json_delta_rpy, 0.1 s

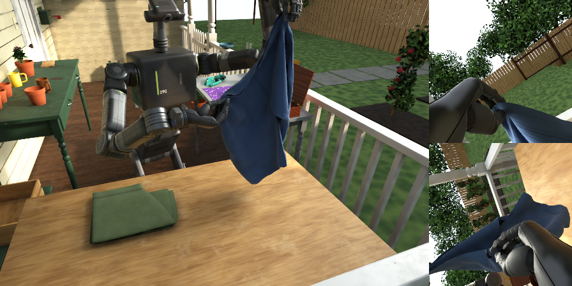R 534 -36 431, -19 86 48, 51 50 -70, 0, tips 16 51 120, 28 56 126, 4 57 125, -13 51 122, -28 53 109. L 544 200 660, 57 -23 -79, -76 20 -61, 0, tips 15 -48 121, 23 -58 127, 5 -58 125, -13 -50 122, -28 -52 109. Base. Camera 1219 -529 756, -72 49 -50, 56 83 0

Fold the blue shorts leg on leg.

{"right": {"position": {"x": -1.2, "y": -3.6, "z": 4.0}, "rotation": {"roll": -1.0, "pitch": -2.1, "yaw": -1.0}}, "left": {"position": {"x": 0.0, "y": 2.8, "z": -2.8}, "rotation": {"roll": -0.1, "pitch": 0.1, "yaw": -0.3}}}
